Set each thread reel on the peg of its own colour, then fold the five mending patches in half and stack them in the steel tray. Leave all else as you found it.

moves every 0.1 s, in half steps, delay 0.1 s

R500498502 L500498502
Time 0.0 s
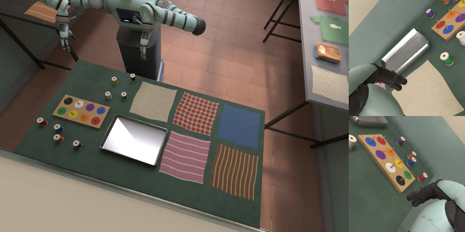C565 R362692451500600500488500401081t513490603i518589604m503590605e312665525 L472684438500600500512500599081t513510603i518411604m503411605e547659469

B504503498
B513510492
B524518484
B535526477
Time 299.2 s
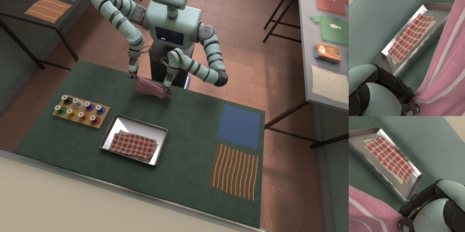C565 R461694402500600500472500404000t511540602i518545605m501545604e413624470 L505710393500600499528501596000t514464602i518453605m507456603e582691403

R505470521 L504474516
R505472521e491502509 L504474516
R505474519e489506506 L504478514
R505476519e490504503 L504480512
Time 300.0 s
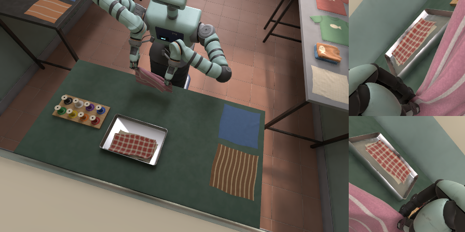C565 R463684410500600500472500404000t511540602i518545605m501545604e409624475 L507701398500600500528500596000t515464602i519453605m507456603e583680402

R504486514 L502486510
R502484514 L503486510
R502484512 L503486510
R504488512e495506497 L503488508
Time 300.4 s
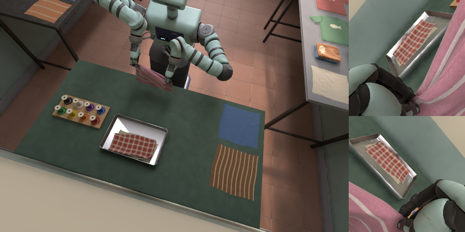C565 R463681413500600500472500404000t511540602i518545605m501545604e409624477 L507699400500600500528500596000t515464602i519453605m507456603e583676402

hold
hold
hold
hold
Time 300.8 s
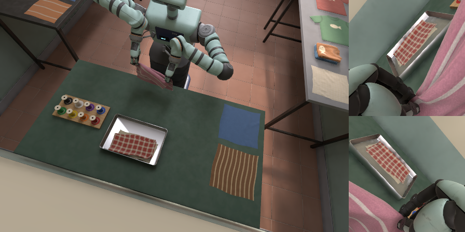C565 R464681413500600500472500404000t511540602i518545605m501545604e408624477 L507698400500600500528500596000t515464602i519453605m507456603e583675403

hold
hold
hold
hold
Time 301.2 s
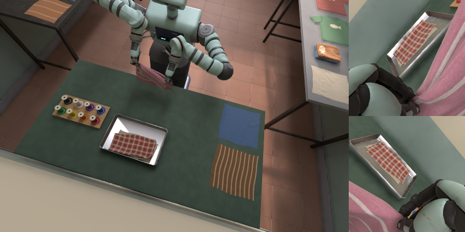C565 R464681413500600500472500404000t511540602i518545605m501545604e408624477 L507698400500600500528500596000t515464602i519453605m507456603e583675403

hold
hold
hold
hold
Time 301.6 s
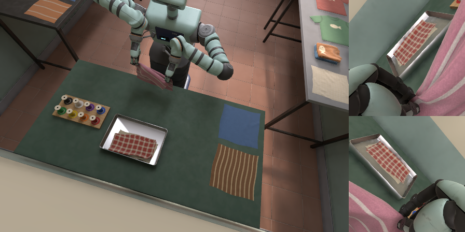C565 R464681413500600500472500404000t511540602i518545605m501545604e408624477 L507698400500600500528500596000t515464602i519453605m507456603e583675403

hold
hold
hold
hold
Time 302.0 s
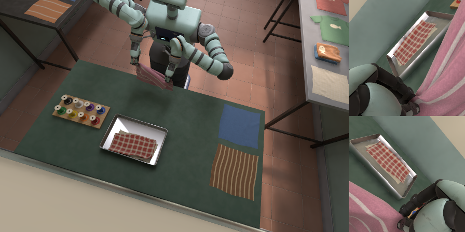C565 R464681413500600500472500404000t511540602i518545605m501545604e408624477 L507698400500600500528500596000t515464602i519453605m507456603e583675403

hold
R501502508 L501502508
R502506512 L504508512e498518498
R502508512498500500500 L504510514498500500500e500520498
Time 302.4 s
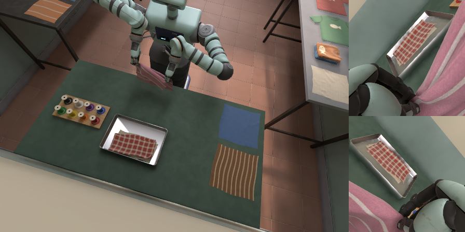C565 R464682414500600500472500404000t511540602i518545605m501545604e408624477 L508699401500600500528500596000t515464602i519453605m507456603e583675403

R502508512 L504510514e500510500
R502510512498500500500 L504512512
R502512512 L502514512
R502514510 L502514510498500498500
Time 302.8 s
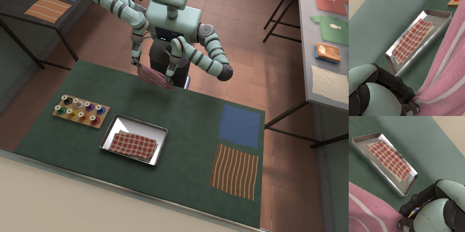C565 R464684416500600499472499404000t511540602i518545605m501545604e407625477 L508702403499600499528501596000t515464602i519453605m507456603e583677402

R501514508498500500500 L503516508
R501516506 L503518506
R500518502 L500520502
R499522496 L499522496
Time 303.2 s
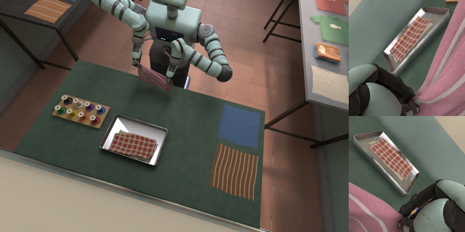C565 R464689417500600498472498404000t511540602i518545605m501545604e407626476 L508706404500600498528502596000t515464602i519453605m507456603e583679402

R497524490 L499524492
R496526486 L496526486e499552504
R496528484 L495528483e499558506
R495530483 L497528482e501552506
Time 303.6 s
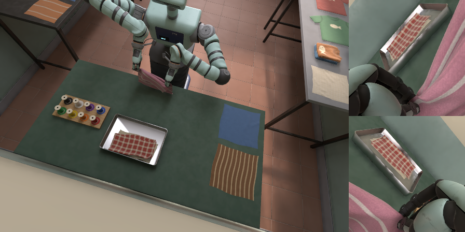C565 R464695414500600498472498404000t511540602i518545605m501545604e407628472 L508712401500600498528502596000t515464602i519453605m507456603e583686403

R493532481 L495528483
R492530477 L495528479
R492528475 L494526477
R492530475 L494526475
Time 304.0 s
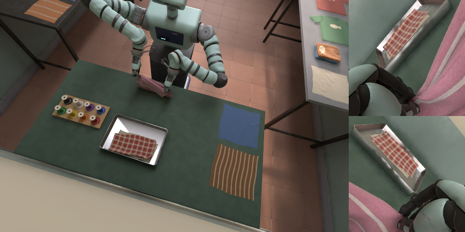C565 R462702409500600499472499404000t511540602i518545605m501545604e408631468 L506719396500600498528501596000t515464602i519453605m507456603e583696404

R492530473 L494526475
R492530471 L496522474
R492530471 L494520477
R492530471 L495518479
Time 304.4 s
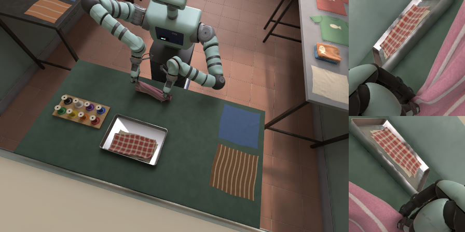C565 R460710403500600499472499404000t511540602i518545605m501545604e408636463 L505725390500600498528501596000t515464602i519453605m507456603e583704406

R491530469 L495516481
R492532471 L495514481
R492530471 L497514482e495526509
R492528471 L498510486
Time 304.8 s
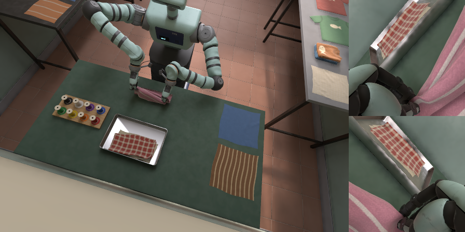C565 R458718396500600499472499404000t511540602i518545605m501545604e409641458 L504729385500600498528502596000t515464602i519453605m507456603e582708408

R494528473 L496506488
R492526475 L497502492
R492524475 L497500494
R494522477 L497500494
